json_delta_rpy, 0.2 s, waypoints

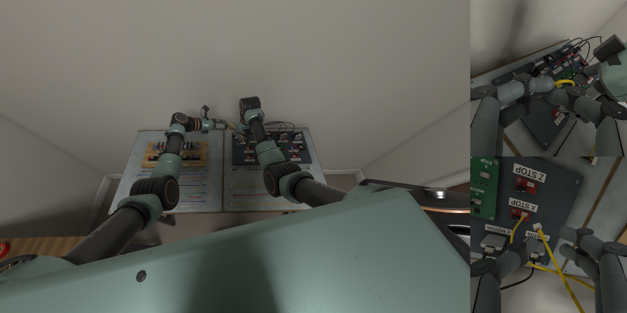R 603 -163 143, 8 7 -99, -16 99 6, 23, tips 0 -21 145, 12 20 147, -12 20 147. L 655 -89 217, 24 -85 -47, -77 -46 44, 0, tips 0 5 129, 12 -3 130, -12 -3 130. Base. Camera 121 -15 812, 49 -11 -86, -22 -98 0

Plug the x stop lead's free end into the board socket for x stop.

{"right": {"position": {"x": 4.9, "y": -0.6, "z": -1.5}, "rotation": {"roll": 0.1, "pitch": -0.1, "yaw": 0.1}, "thumb": {"thumb_x": 0.0, "thumb_y": 0.4, "thumb_z": 0.0}, "index": {"index_x": 0.0, "index_y": 0.4, "index_z": -0.1}, "middle": {"middle_x": 0.0, "middle_y": -0.4, "middle_z": -0.1}}, "left": {"position": {"x": -0.1, "y": -0.2, "z": 0.0}, "thumb": {"thumb_x": 0.0, "thumb_y": -14.1, "thumb_z": -10.9}, "index": {"index_x": 0.0, "index_y": 12.4, "index_z": -7.7}, "middle": {"middle_x": 0.0, "middle_y": 11.9, "middle_z": -8.1}}}
